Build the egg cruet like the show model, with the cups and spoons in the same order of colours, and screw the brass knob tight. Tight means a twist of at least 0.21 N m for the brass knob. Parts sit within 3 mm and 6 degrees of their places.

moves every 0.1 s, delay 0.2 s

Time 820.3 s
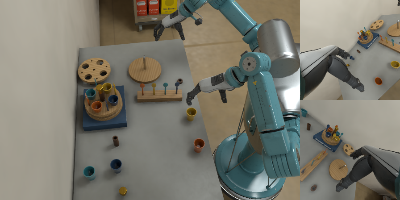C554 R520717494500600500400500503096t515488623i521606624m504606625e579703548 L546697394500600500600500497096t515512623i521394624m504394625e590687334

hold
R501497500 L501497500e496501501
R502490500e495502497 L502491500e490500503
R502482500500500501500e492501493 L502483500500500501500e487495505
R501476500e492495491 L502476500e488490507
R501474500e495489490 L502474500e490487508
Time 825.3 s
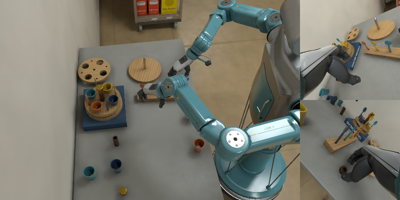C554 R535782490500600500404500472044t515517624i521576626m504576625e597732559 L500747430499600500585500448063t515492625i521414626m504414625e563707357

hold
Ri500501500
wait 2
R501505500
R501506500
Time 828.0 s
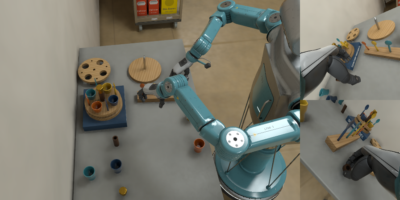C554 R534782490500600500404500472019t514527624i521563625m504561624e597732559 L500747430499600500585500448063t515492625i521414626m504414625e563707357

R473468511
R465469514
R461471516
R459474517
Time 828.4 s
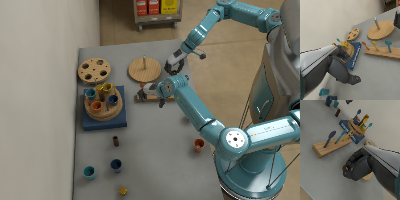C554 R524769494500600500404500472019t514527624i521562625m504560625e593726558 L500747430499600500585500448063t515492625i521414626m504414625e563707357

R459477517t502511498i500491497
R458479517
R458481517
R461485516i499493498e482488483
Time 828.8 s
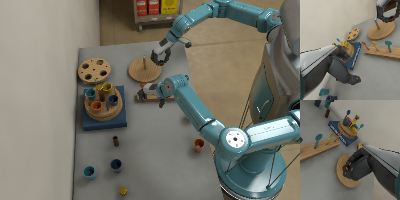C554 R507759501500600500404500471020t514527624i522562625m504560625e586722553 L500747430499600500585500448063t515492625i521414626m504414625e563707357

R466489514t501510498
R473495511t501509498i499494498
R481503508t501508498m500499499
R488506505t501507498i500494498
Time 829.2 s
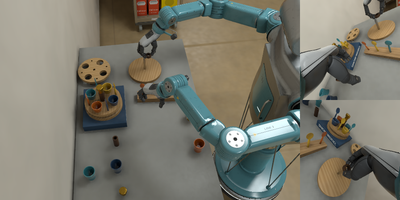C554 R493754507500600500404500471020t514527624i521562625m504560625e579718546 L500747430499600500585500448063t515492625i521414626m504414625e563707357

hold
Rt502510498i499492498m500498500
Rt502512497i499491497m500497499
Rt502513497i499490497
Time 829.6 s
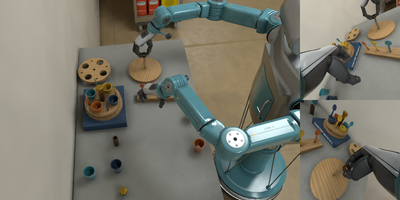C554 R489756508500600500404500471020t514526624i521562625m504560624e578718544 L500747430499600500585500448063t515492625i521414626m504414625e563707357

Rm501497499
R500499502
R499499503
R499502502
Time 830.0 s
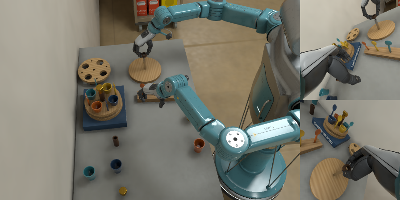C554 R489756509500600500404500472019t514527624i521562625m504560625e578718544 L500747430499600500585500448063t515492625i521414626m504414625e563707357

R499506500t501511498i500491497
R500509500t501509499i500493498m500498500
R500509500m500498499
R500509500t501508498i499494498
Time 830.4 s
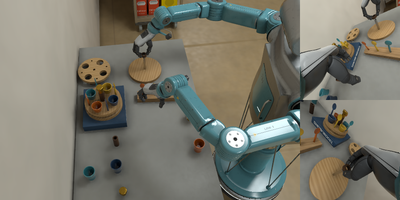C554 R489757509500600500404500472020t514526624i522562625m505560625e578719544 L500747430499600500585500448063t515492625i521414626m504414625e563707357

R500509500t501507499i499495499m500499500
R500511500t501505499i499496499
R500513500
R500518500i500496499m500499499
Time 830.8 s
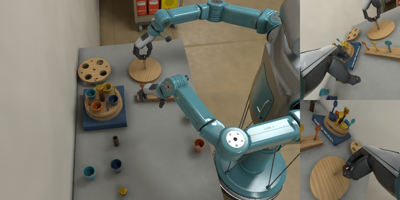C554 R489761509500600500404500472020t514526625i521562626m504560625e578721544 L500747430499600500585500448063t515492625i521414626m504414625e563707357

R500522500t501504499
R500526500i500497499m500500499
R500527500
R500526500t501505499i499496499
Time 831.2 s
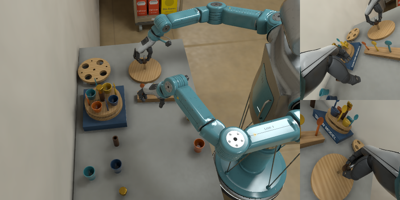C554 R489770509500600500404500472021t514525625i521562626m504560625e579725544 L500747430499600500585500448063t515492625i521414626m504414625e563707357

R500522500t501507499i499494499m500499500
R500517500t501508498i500493498m500498500
R500512500
R500507500i500495498
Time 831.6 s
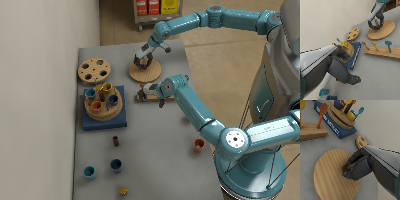C554 R489780509500600500404500472020t514526625i521562626m504560625e580729543 L500747430499600500585500448063t515492625i521414626m504414625e563707357

Rt501507499
R501502501500500499500t501509499i499495499
Rt502510498i499493498
Rt502511498m500498499
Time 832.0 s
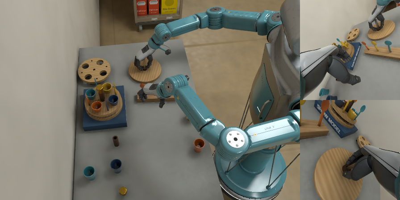C554 R489781509500600500404500471020t514526625i521562625m504560625e579730542 L500747429499600500585500448063t515492625i521414626m504414625e563707357

R500502501t501505499i500496499m500499500
Rt500499500i501500500m501500500
R500501501i500501500m500501500
Rt500498500i500502500m500502500
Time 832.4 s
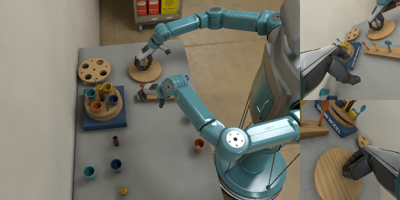C554 R489781509500600500404500471021t514525625i521562626m505560625e579730542 L500747429499600500585500448063t515492625i521414626m504414625e563707357

R500496501t500498500i500503500m500503500
R500487501t500497500i500503500m500503500
R500475500t501493500i500510500m500511500e499486505
R500464500t501492500i500511500m500513501
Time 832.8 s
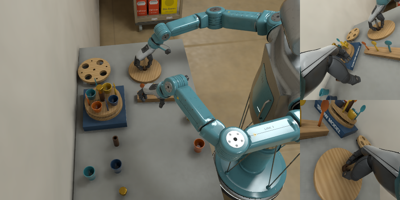C554 R489779509501600500404501472026t514523625i521565626m505563625e579729543 L500747430499600500585500448063t515492625i521414626m504414625e563707357

R500459500t501496500
R500459499m500505500
R500464499
R500472500
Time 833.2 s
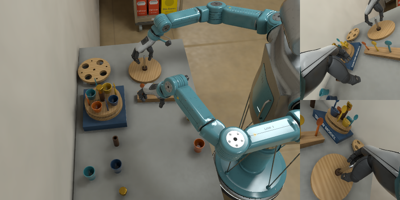C554 R489763509500600500404500472044t515517625i521576626m505576626e578721544 L500747430499600500585500448063t515492625i521414626m504414625e563707357

R500482500
hold
hold
hold
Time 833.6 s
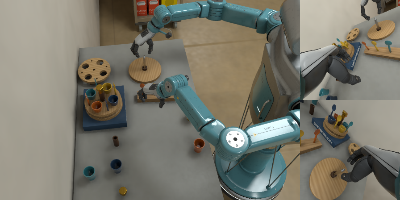C554 R489754509500600500404500471044t515517625i521576626m505576625e578718544 L500747430499600500585500448063t515492625i521414626m504414625e563707357

R500500500 B502498500
B507493498
B515485496
B523477495
B529469493
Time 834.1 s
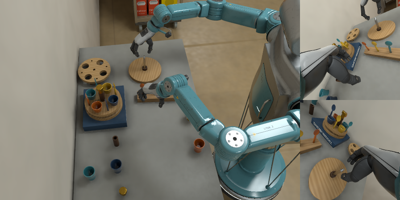C554 R488754511500600500404500472044t515517625i521576626m505576625e575718548 L498747432499600500585501447063t515492625i521414626m504414625e559707361

B535463492
B540459491
B543456490
B545453489
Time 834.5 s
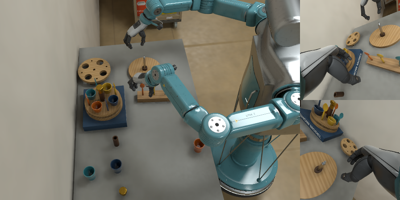C554 R477754530500600500403500474044t515517625i521576626m505576625e564718565 L485747450499600500584501445063t515492625i521414626m504414625e543707379

B546452489
B545453489
B543456489
B540459490
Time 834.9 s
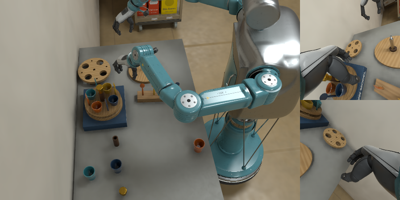C554 R460755557500600500403500477044t515517625i521576626m505576625e549718590 L467747477499600500582500443063t515492625i521414626m504414625e522707404

B535464492
B529470493
B523476495
B516484496
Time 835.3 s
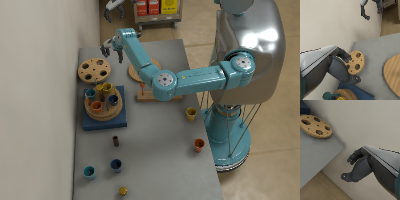C554 R448755581501600500402501480044t515517625i521576626m505576625e538718609 L451748500499600500580500440063t515492625i521414626m504414625e506707424

B508492498
hold
hold
hold
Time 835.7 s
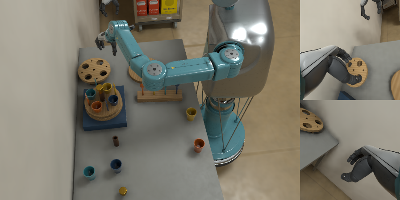C554 R443755589501600500402501481044t515517625i521576626m505576625e535718615 L446748509499600500580500440063t515492625i521414626m504414625e502707430

hold
hold
hold
L499501500t500501500i500499500m500499500
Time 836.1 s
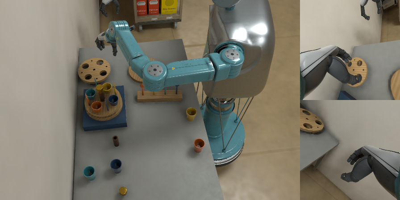C554 R444755588500600500402500481044t515517625i521576626m505576625e535718614 L447747508499600500580500440063t515492625i521414626m504414625e502707430

L493506499500499500500t500507500i500493500m500493500
L486513499500498500500t500512500i500488500m500488500
L478521498500496500500t500515500i500485500m500485500
L471526497500495500500t500511499
L466531497500494500500
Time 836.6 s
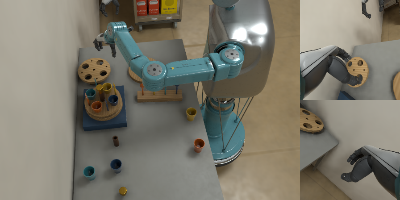C554 R444755588500600500402500481044t515517625i521576626m505576625e535718615 L443751508499600500581500441082t515501625i521404626m504405626e501710433

L464534497500494500500
L468534497500495501500
L475532497500495501500
L484527498500496501500
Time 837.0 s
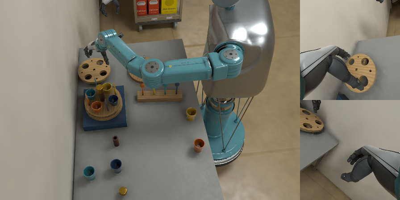C554 R444755588500600500402500481044t515517625i521576626m505576625e535718615 L429764507501600500586499448096t515509624i521397625m504397625e501716444

L490520499500497501500
L495511500
hold
hold
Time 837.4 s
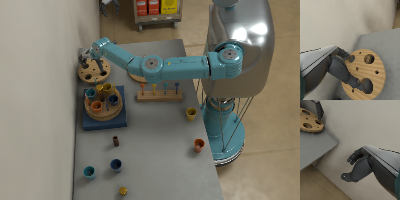C554 R444755588500600500402500481044t515517625i521576626m505576625e535718615 L423774506500600500588500453096t515509624i521397625m504397625e501720451

hold
hold
L502507502
L504513503
L504516503
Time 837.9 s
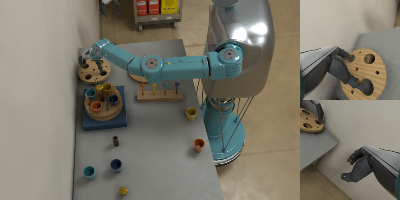C554 R444755588500600500402500481044t515517625i521576626m505576625e535718615 L423775506500600500588500453096t515509624i521397625m504397625e502721451

L502514501
L501509500
hold
hold
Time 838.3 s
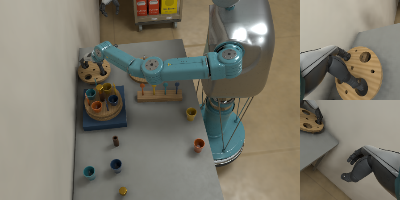C554 R444755588500600500402500481044t515517625i521576626m505576625e535718615 L424781507500600500588500453096t515509624i521397625m504397625e502724451

Lt500495501i500505501m500502500
Lt500490501i500510501m500508500
L499500500t500487500i500513500m500512500
Lt500490500i500510500m500512500
Lt500499500i500499500m500501500
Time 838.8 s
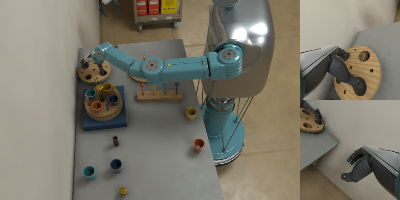C554 R444755588500600500402500481044t515517625i521576626m505576625e535718615 L424781507500600500588500453079t515500625i521407626m504405625e502724451

Lt500495501i500501501m500499500
Lt500486501i500507501m500501500
Lt501482501i500511501m500504500
L500499500m500505500
L501491500t501484500i500512500m500507500
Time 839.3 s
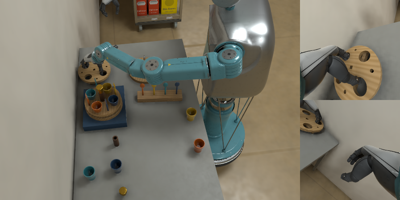C554 R444755588500600500402500481044t515517625i521576626m505576625e535718615 L424781507500600500588500453072t515495625i521409626m504407625e502724451

L502481501501502500500t501484499e497488491
L509472501501504500500
L518467502500506500500
L529465503500507500500
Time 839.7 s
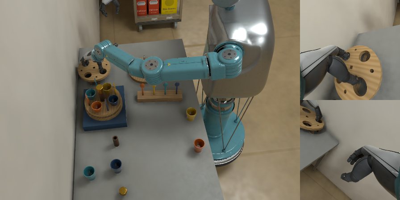C554 R444755588501600500402501481044t515517625i521576626m505576625e535718615 L425775507500600500587501450071t515495625i521410626m505408626e501720447

L538466504500508499500
L545470503500509499500
L548474503500510499500
L550477503500510499500e506488472
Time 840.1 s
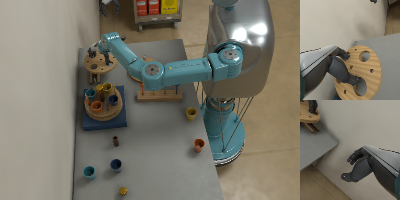C554 R444755588500600500402500481044t515517625i521576626m505576625e535718615 L440761508499600500581501441071t515495625i521411626m505408626e501714434

L551479503500509499500e506488476
L552483502500509499500e506491479
L552486502500509499500e506493482
L553489502500509499500e506495483
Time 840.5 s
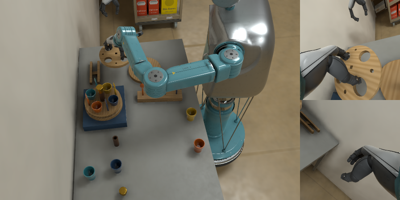C554 R444755588500600500402500481044t515517625i521576626m505576625e535718615 L461753509499600500572501431071t515495625i521411626m505408626e504710423

L552493502500509499500e505497487
L547500502500508499500e504500490
L539505501500507499500
L526511501500506499500
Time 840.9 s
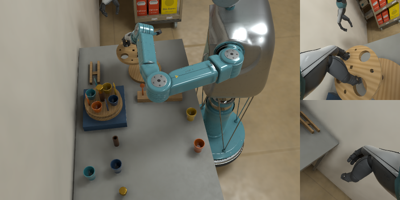C554 R444755588500600500402500481044t515517625i521576626m505576625e535718615 L482750509499600500563501422071t515495625i521411626m505408626e506709417

L515513501500504499500
L506509501
L502503500
hold
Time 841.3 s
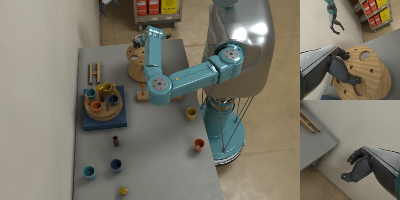C554 R444755588501600500402501481044t515517625i521576626m505576625e535718615 L490754509500600500558500419071t515495625i521411626m505408626e507712416

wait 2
L501501501499499501500
L501502501499497502500
L501504501
L501506500
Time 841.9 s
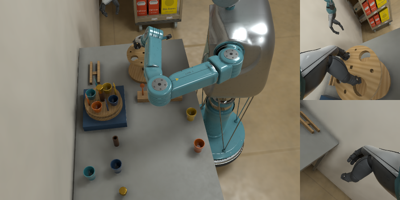C554 R444755588500600500402500481044t515517625i521576626m505576625e535718615 L490755509499600500559500419071t515495625i521411626m505408626e506712417

L500508500
L500509500
L500509500
L500508500
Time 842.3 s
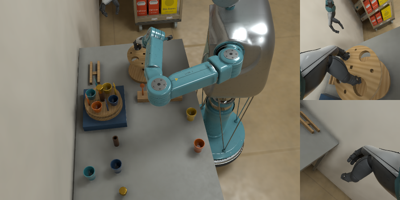C554 R444755588500600500402500481044t515517625i521576626m505576625e535718615 L490758510498600500560501420071t515495625i521411626m505408626e506714417

L500509500
L500510500
L500514500
L500518500
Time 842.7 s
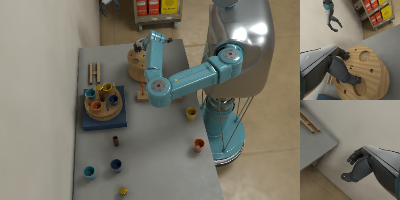C554 R444755588500600500402500481044t515517625i521576626m505576625e535718615 L490762510499600500560501420071t515495625i521411626m505408626e507716417

L500522500i501510500m498506499
L500523500e501510500
L500523500
L500520500
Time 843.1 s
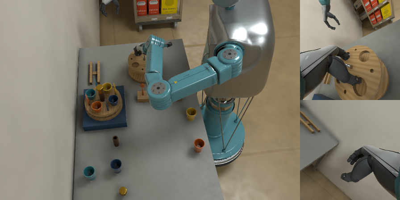C554 R444755588500600500402500481044t515517625i521576626m505576625e535718615 L490770510499600500560500420071t515495625i521411626m504408625e507721417

L500515500
L500511500
L500506500
hold
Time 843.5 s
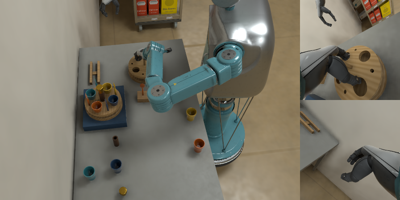C554 R444755588500600500402500481044t515517625i521576626m505576625e535718615 L490778510498600500560501420071t516495625i521411626m504408625e508725417

hold
Lt500491500i501505500m500503500
Lt500501500i500501500m500501500
L500499500i500499500m500499500
L500497500t500501500i500498500m500498500
L500491500t500501500i500498500m500497500
L500483499t500502500i500497500m500497500
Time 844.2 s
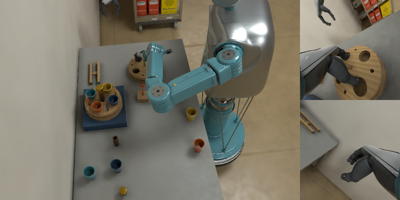C554 R444755588501600500402500481044t515517625i521576626m505576625e535718615 L490778510499600499560500420074t516498625i521409626m505407625e508725417

L500472499t500509500i500492500m500492500
L500464497500499500500
L501460487500498500500i500495500e502474489
L503461475500497499500
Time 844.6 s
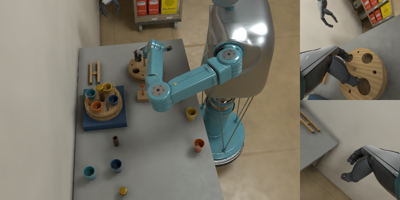C554 R444755588500600500402500481044t515517625i521576626m505576625e535718615 L490770509498600500561501420088t515504625i521402626m505401625e507719416

L502469462500496499500t500501500i500499500
L501480453500496499500
L498488448500496500500
L496492447500496500500
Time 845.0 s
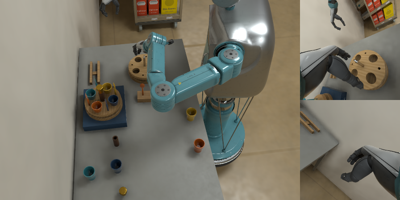C554 R444755588500600500402500481044t515517625i521576626m505576625e535718615 L490755497499600500564501423094t515507625i521399626m504398625e514711403

L494497447499496499500
L492499447499496499500
L490501447500495500500
L488502448500495500500
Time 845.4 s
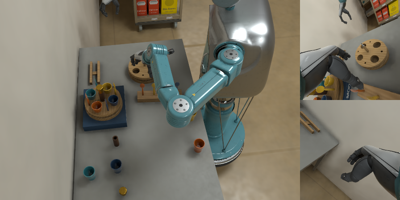C554 R444755588500600500402500481044t515517625i521576626m505576625e535718615 L488752475499600500569500427094t515507624i521399626m504398625e530710386

L486503449500496499500
L484504449500496499500
L482505449499496500500
L481505450499496500500
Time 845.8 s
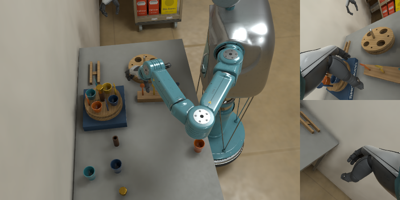C554 R444755588500600500402500481044t515517625i521576626m505576625e535718615 L483753454500600500573500432094t515508624i521399626m504398625e544710377

L481506450500496500500
L479506451500495500500
L478507451500495500500
L477509452500496500500
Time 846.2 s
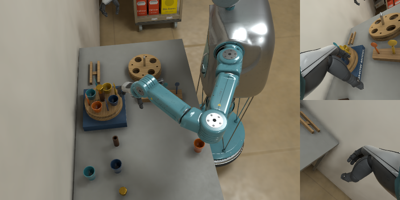C554 R444755588500600500402500481044t515517625i521576626m505576625e535718615 L475756432500600500577500436094t515508624i521399626m504398625e552709374

L477511453499496500500
L478513456499496500500
L480515462500496500500e490501503
L483517469500497500500e491499503
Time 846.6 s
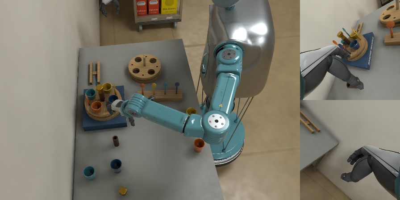C554 R444755588500600500402500481044t515517625i521576626m505576625e535718615 L465760413500600500581500441094t515508624i521399626m504398625e551710375

L488516479499497501500e492502503
L493516488
L497511495
hold
